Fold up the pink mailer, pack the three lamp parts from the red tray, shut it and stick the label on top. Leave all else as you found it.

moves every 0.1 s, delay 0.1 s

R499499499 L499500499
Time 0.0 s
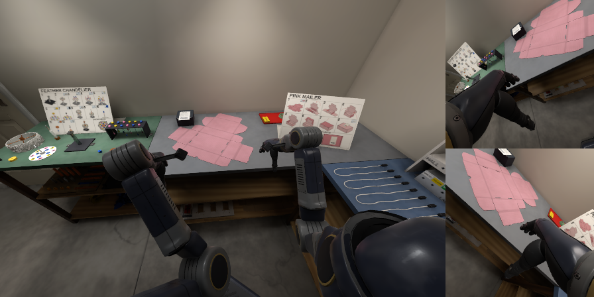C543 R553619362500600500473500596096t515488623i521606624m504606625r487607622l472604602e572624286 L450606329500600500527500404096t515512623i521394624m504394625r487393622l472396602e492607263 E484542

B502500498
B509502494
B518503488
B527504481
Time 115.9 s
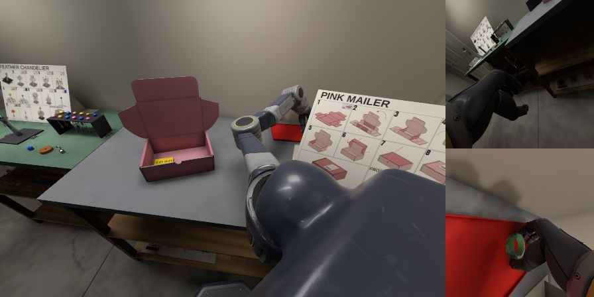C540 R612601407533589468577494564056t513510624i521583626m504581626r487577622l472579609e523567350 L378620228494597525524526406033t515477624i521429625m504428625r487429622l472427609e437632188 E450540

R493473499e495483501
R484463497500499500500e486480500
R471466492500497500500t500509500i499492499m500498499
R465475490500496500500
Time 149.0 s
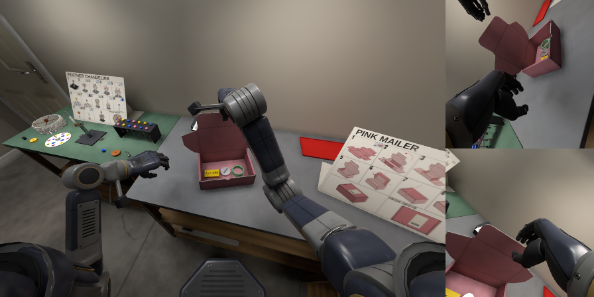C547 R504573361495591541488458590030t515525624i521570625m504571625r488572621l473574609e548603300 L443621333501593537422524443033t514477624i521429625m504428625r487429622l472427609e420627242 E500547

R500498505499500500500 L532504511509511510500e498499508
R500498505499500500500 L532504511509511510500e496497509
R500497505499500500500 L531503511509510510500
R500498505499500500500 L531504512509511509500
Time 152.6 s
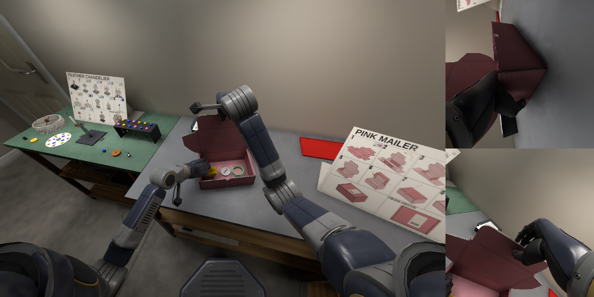C547 R502581370495593537487463592010t515532624i521563625m504552625r487552622l473556609e548604300 L476647353490572569401500486005t514463622i520444623m504442623r487441622l472440609e424628250 E500547

Rt501511497i500495499l500499500
Rt500508498i500496499m500499499
Rt500508498i500497499m500497499r500498499
R501500500501500500500t501509497i500497499m500496498r500497499l500498499
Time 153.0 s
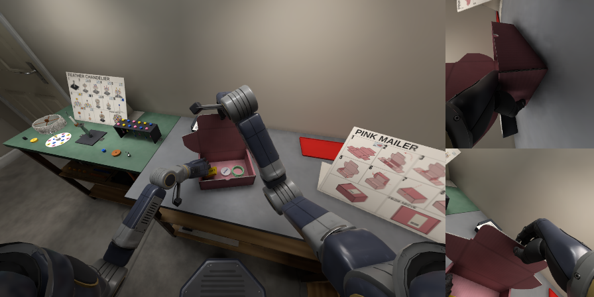C547 R502581370495593537487463592002t515538623i521557624m504554625r487554622l472556610e548604300 L476647353490572569401500486005t514462622i520444623m504442623r488442622l472440609e424628250 E500547

R501502499506500501500t501510496i500497499m500495498
R501505495511501502500t501511496i500497499
R503507487513501502500t501512496m501495498r501496498
R504508480513501502500t501512496i499497499m501494498l501498499
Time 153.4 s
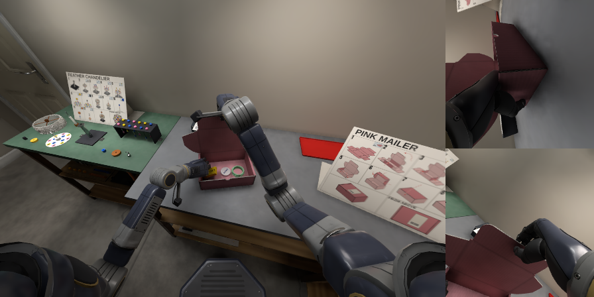C547 R502581368493586550488450586000t515539623i521555623m504553625r487554622l472557609e551612294 L476647353490572569401500486005t514462622i520444623m504442623r488442622l472440609e424628250 E500547

R504511477513501502500t501513495
R505514475513501502500t501514495i500496499m500493497
R505518475512501502500i500495498
R505521476512501503500t501514494i500494498m501492496
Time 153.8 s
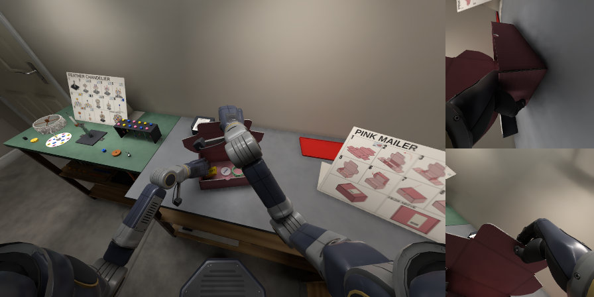C547 R503583358491575565489434574000t516541622i521555623m504553625r487554622l473557609e554621283 L476647354490572569401500486005t514462622i520444623m504442623r488442622l472440609e424628250 E500547

R505525479512501503500t501515494r501495498
R505528482512501503500i500493497m501491495
R505530486511501503500t502517493m500492496r501496498l500498500
R504529490510501502500
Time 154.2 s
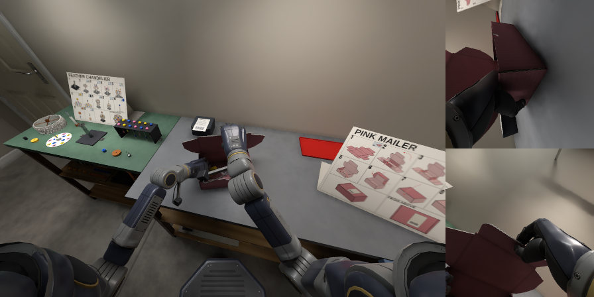C547 R505591348488558581492418557000t516542622i521555623m504555626r488554622l473555609e558633250 L476647354490572569401500486004t514462622i520444623m504442623r488442622l472440609e424628251 E500547

R503524493507501501500t501513495i499496499m501493497r500498499
R503519494503501501500t500509496i499498499m501495498r500499500
R503516495501501501500t500504499i500499500m500498500
R503515495500501501500t500500499i501500500m499499500r500501500
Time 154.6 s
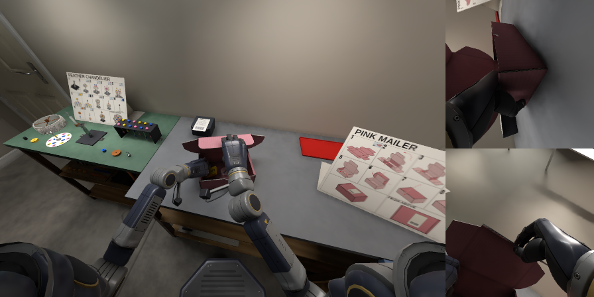C547 R505597344488550586493413549001t516540623i521556623m504557626r488555622l473555609e558633235 L476647354490572569401500486005t514462622i520444623m504442623r488442622l472440609e424628251 E500547

R503516497t500500499i501502500m499500500r500502500l500502500
R502516499497500500500t500502499i500500499m500498499r500500499l500501500
R502516499496500500500t500502500i500501500m500498499r500501500l500502500
R502516499496500500500t500498499i500504500m500501498r500505500l500506500
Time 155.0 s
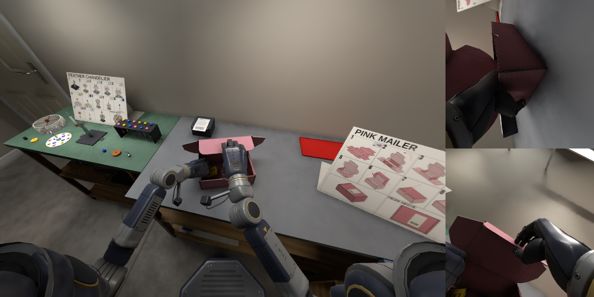C547 R506602342488551585493414550009t516536624i522558624m503561627r488556621l473557609e558632230 L476647354490572569401500486005t514462622i520444623m504442623r488442622l472440609e424628251 E500547

R502517500496501500500t500492499i500513501m501510498r500515500l500509500
R502516502496501500500t500495499i499510501m501503497r500508500
R502515502496500500500t499488501i499517501m501508498r500510500l500509500
R501514502496500500500t499492501i499514500l500509500
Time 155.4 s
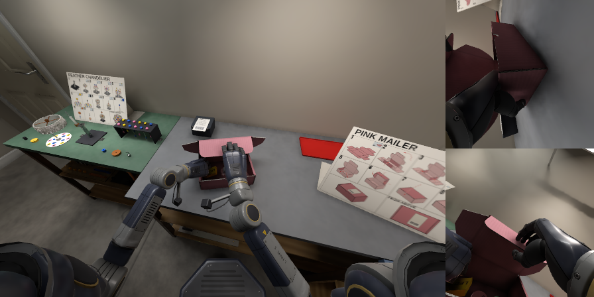C547 R506607341488554583492416554028t516528623i521571625m504572625r488568622l473567609e558632227 L476647354490572569401500486005t514462622i520444623m504442623r488442622l472440609e424628250 E500547

R501514503t499492501i500507500m500505499r500507500l500510500
R500514504t500493500m500504499r500506500l500509500
R500513505i500497501r500505500
R500510504t500497500m500499500
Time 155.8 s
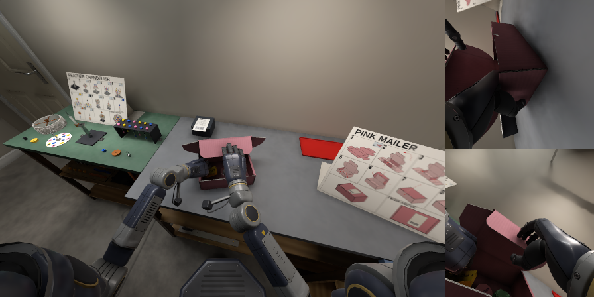C547 R506611342488555583492417555047t515519624i521581625m504581624r488576622l473578609e558632226 L476647354490572569401500486005t514462622i520444623m504442623r488442622l472440609e424628250 E500547

R501498501500500500500i500495501m500498501 L502507500
R501484500501500500500i500492500m500497502 L502506500t503481493i500507498m500501500
R500470506i500494499m500496501 L502505499t503485495i501505499m500499501
R499462514i500495499 L502504499t502490497i500503499m500499500r500502499
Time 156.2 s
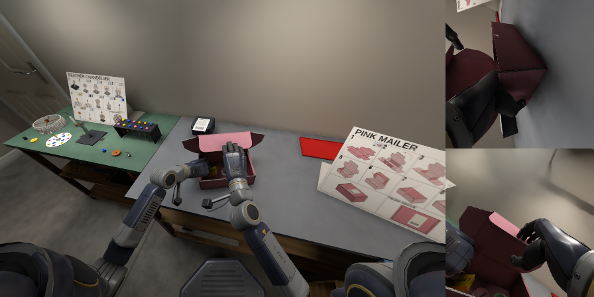C547 R506604343488554583493416554044t515518624i521576626m504578625r488577622l473579609e558633231 L476647353490572569401500486005t514462623i520443624m504441623r488442622l472440609e424628251 E500547

R497464521 L502503500t501496499i500501500m500500499r500501500
R496472524i500499500 Lt500500499i500499500r500499500l500499500
R497484515i500501500 L501502500t500501499i500498500m500499500r500498500l500498500
R500494504i500503500 Lm500500501
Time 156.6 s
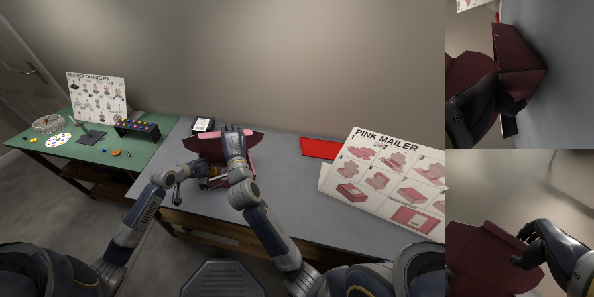C547 R504592351489555583492416554042t515518624i521573625m504576625r488577622l473579609e558633250 L477646353491572569401500487008t514465623i520444623m504441623r488441622l472439609e424628250 E500547

hold
L500502499
Lt500498500
Li500498501
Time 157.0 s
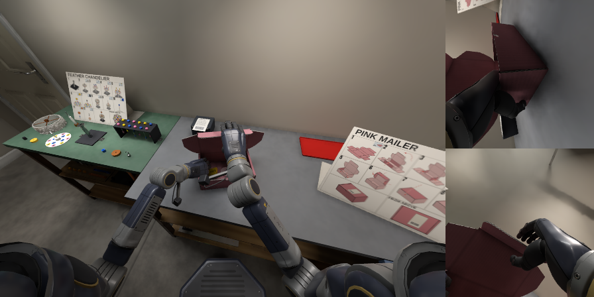C547 R505592351488555583492416554043t515518624i521576625m504576625r488577622l473579609e558633250 L476647353491572569401500487008t514466623i520443623m504441624r488440622l472438609e424628250 E500547

Li500497501
R500501499 Lt500498500
R500501500 Lt500497499
Li501497501
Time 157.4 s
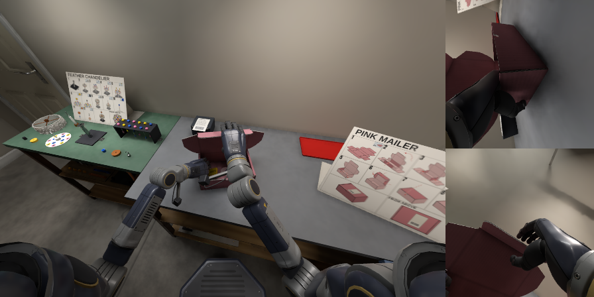C547 R505592351488555583492416554043t515518624i521576625m504576625r488577622l473579609e558633250 L476647353491572569401500487008t514465623i520443623m504441623r488440622l472438609e424628250 E500547

hold
Li501496501
hold
R505499494499500502500 L501493498t500501499i500493501m500497500r500497500l500497500
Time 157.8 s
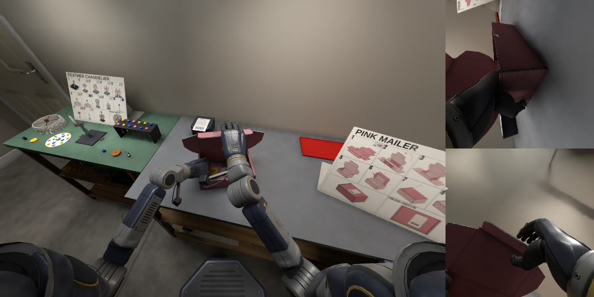C547 R505592351488555583492416554043t515518624i521576625m504576625r488577622l473579609e558633250 L476646353491572569401500487008t514465623i520442623m504441623r488440622l472438609e424628250 E500547

R513498486498500505500 L501476495i500492501
R519497481498499506500 L501462493501500500500t501507500i500492500m500493500r500490500l500492500
R521497480498499507500 L501459491502500500500t501509502i500496501m500493501r500492500l500493500
R522498484497500507500 L498464493500497497500t501509502i501496501m500493501r500493500l500493500
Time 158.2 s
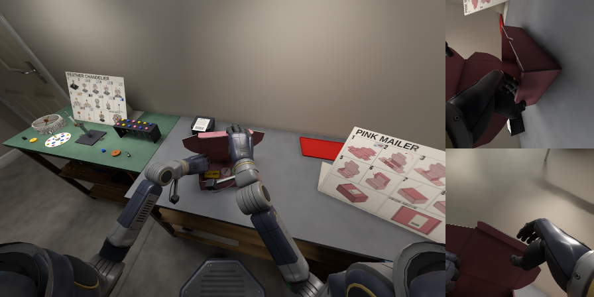C547 R511591344483556581499418557043t515518624i521576625m504576625r488577622l473579609e558633238 L476633350491571570401500487021t515470623i520433624m504435624r488432622l472431609e421626253 E500547

R523499491496500508500 L495471495497493492500t500506502
R524501499495501508500 L491478497495489486500m500497501
R526502505493502509500 L486482498493485480500
R527503508493502509500 L483485497491483478500t500501500i500499500
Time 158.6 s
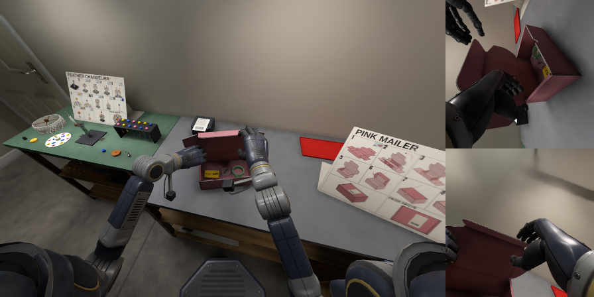C547 R522592343476560577511423563043t515518624i521576625m504576625r488577622l473579609e557633233 L472622349495578563406519470031t515476624i521431625m504430625r488429622l472427609e422627253 E500547

R527503509493502509500 L483487497490482478500
R526503509492502509500 L484488498491482477500
R526503509492502510500 L484489499491482477500
R527504510493502510500 L484490499491482478500
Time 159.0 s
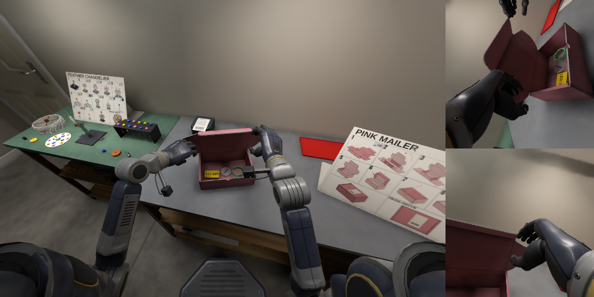C547 R533594347469564570523434571043t515518624i521576625m504576625r488577622l473579609e557633238 L465617348509586551430542442032t515477624i521430625m504430625r488429622l472427609e428629248 E500547

R527504510493502509500 L485490500491483478500
R525503509493503509500 L486491501491483478500
R524503510493503509500 L487492502491482478500
R522504512492502509500 L488492504491482478500e502501499
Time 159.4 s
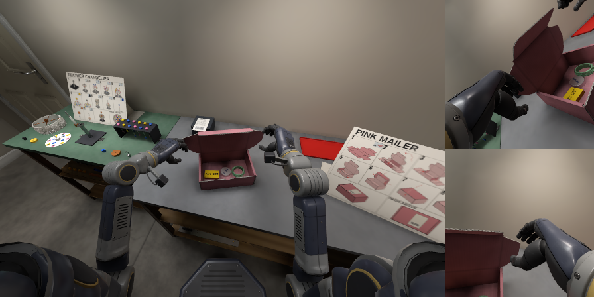C547 R544596352462567564534446577043t515518624i521576625m504576625r488577622l473579609e558633245 L460614348526586543465550421032t515477624i521430625m504430625r488429622l472427609e432631246 E500547

R520505513492501510500e513497521 L489492506491482478500
R518507515492500511500t500502500i500499500r500498500l500498500 L489493508491482477500
R516508517491498512500t501508500i500496500m500498500 L491494508491482477500
R513508519490496512500t500503500i500499500m500499500r500497500l499497500 L492494509491482478500
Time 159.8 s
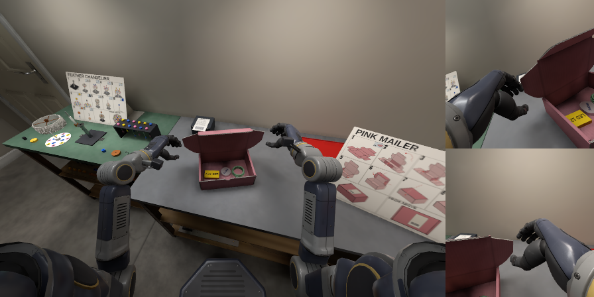C547 R552599359450568554541463583040t515520624i521575625m504576625r488576622l473578609e564631255 L455610352544580541506543410032t515477624i521430625m504430625r488429622l472427609e432631247 E500547

R512509521490496512500t501512498i500494499m500496499 L492495511491482478500
R510510522491496513500t499500500i500499500m499500500r500497500l500497500 L492495511491483477500
R508511522491496513500t500506499i500496500m500498500l500498500 L493495510491483477500
R508511522490496512500t500496501i500499501m500498501r500497500l500497500 L493496510491482477500
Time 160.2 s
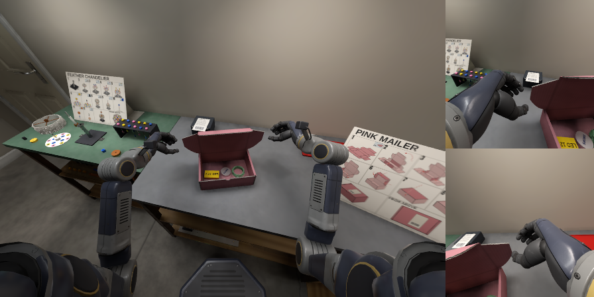C547 R556603368434563540540485590032t515526624i521571625m504574625r488573622l473575609e570627265 L452608357559568544541522412032t515477624i521430625m504430625r488429622l472427609e432630251 E500547

R508510522490496512500t500503500i500499500m500499500 L493496510491482477500
R506507517493497510500t501510498i500495499m500497499l500499500 L495496507493486483500
R503503507t500498501i501500500m500498500 L498498503496493492500
Ri500501500
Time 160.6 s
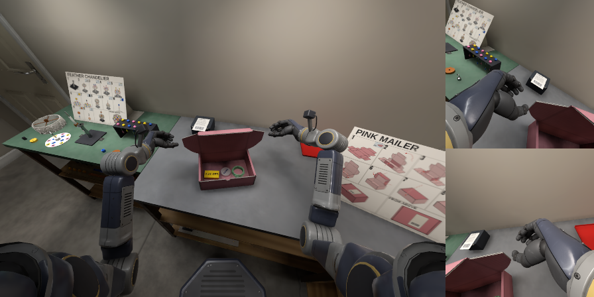C548 R558607375424557530537500593023t516531623i521568625m504571625r488571622l472573609e573623272 L451606360565558550561500421032t515477624i521430625m504430625r488429622l472427609e431630254 E500547

R499499498500501500500i500503501
hold
hold
R492500497t500501500i500498500m500498500r500498500l500498500 L509500500t500498500r500502500l500502500
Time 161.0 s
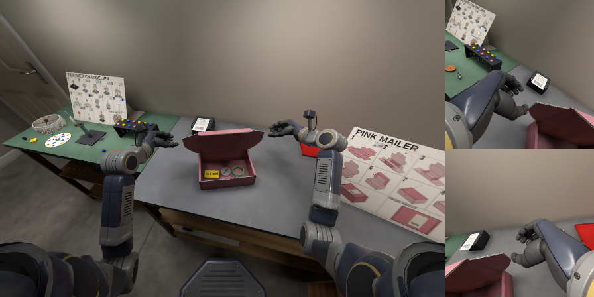C547 R558607375424557531538500593031t515524625i521571626m504570625r488571622l472573609e573624272 L451606361565558550561500421032t515477624i521430625m504430625r488429622l472427609e431630254 E500547

R483499494t500503500i500496500m500496500r500496500l500496500 L518500501500501500500t501493499i500503500m500502500r500504500l500504500
R479499492t500506499m500499500 L521499501t500499500i500499500m500501500
R479499492500501500500t500504500i500496500m500497500r500497500l500497500 L520499501501501500500t500495499i500502500m500502500r500504500l500504500
R480499493t500504499i500498499m500499500r500497500l500497500 L520500500t500499500i500502500m500503500l500503500e499499503
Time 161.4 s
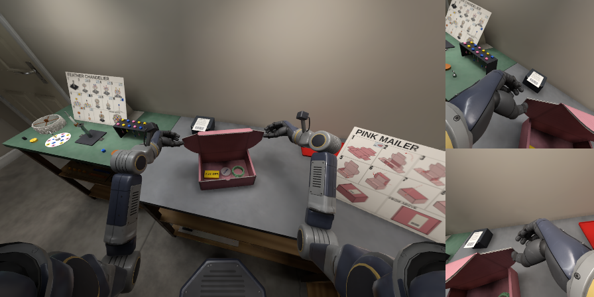C547 R550607373424557531538500592024t515528624i521567626m504568625r488567622l473569609e571625271 L458606361565558549560500420027t515473624i521430625m504431625r488433622l472431609e432629256 E500547

R481500493500501500500t501508498i500495499m500497499r500498500 L519500500500501500500t500497500i500504500m500505500
R489499495t500501500i500498500m500499500 L511499500t500499501i500504500
Rt500505499i500496500m500498500 Lt500496500i500502500m500501500
Rm500499500r500499500 Lt500494498i500503499m500501499r500501500
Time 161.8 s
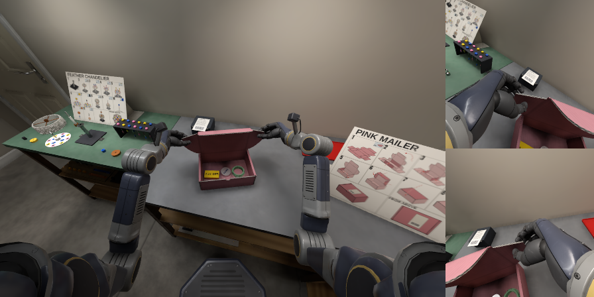C547 R544606371425557532540500592017t516533624i521563625m504565625r488565622l473567609e568627268 L464606362565558549560500420021t515471624i521435625m504436625r488434622l472433609e432629257 E500547

Rt499501501i500497500m500497500r500499500l500496500 Lt500493498i500503499m500502499l500505500
Rt499500501i500496500m500495500r500499500l500495500
Rt500501501r500500499l500495500 Lm500501500
Rt500504500i500496500m500495500r500500499l500495500 Lr500502499
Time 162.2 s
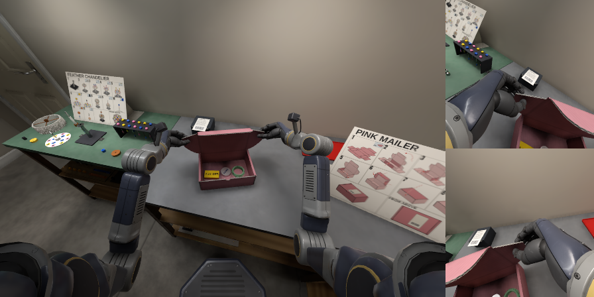C547 R544606371425557532539500592010t515535624i521558625m504561625r487565622l473562609e568627268 L464606362566558549560500420011t515464622i521438624m504437624r487435622l472438609e432629257 E500547

R499500499t500504500i500496500m500495500r500501500l500495500
Rt500504500i500496500m500495500l500495500
Rt500499500i500496500m500501500l500495500 Lm500501500l500501500
Ri500496500m500501499l500495500 Li500501500r501500500
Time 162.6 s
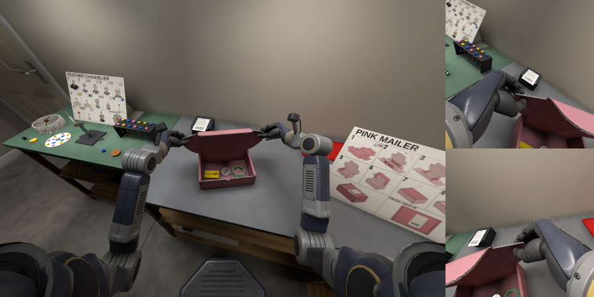C547 R544606371425557532539500592004t515537625i521554625m504559626r487566621l473556609e568627268 L464606362566557549560500420011t515464622i521438624m504437624r487436621l472438609e432629257 E500547

Rt501507498i500498499m500496498
Rt502514496i500496498m500494498r500499500
Rt502518494i499494497m500493498r500498500 L500500499500499500500t500499500i500501500
R500500494500504500500 L502500494500496500500r499500500
